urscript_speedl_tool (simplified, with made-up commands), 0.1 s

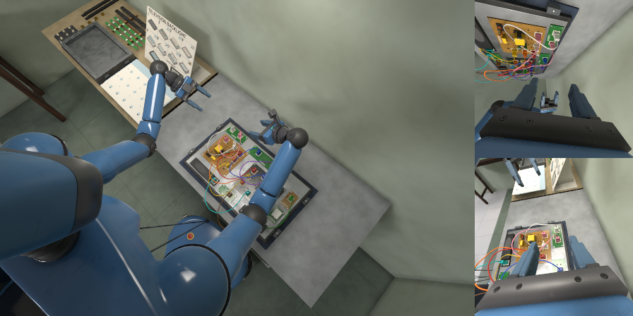R 37 903 521, -58 61 54, 68 0 73, 61. L -198 898 661, 73 61 -29, 54 -26 80, 61. Base. Camera 1155, -5 92 39, 100 6 0

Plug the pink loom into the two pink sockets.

right: speedl(in_tool([0.007, 0.000, -0.012, 0.00, 0.00, 0.00]), a=5)
right: rq_move(90)
left: speedl(in_tool([-0.012, 0.003, -0.011, 0.00, 0.00, 0.00]), a=5)
left: rq_move(90)
set_base([0.000, 0.000, 0.00])
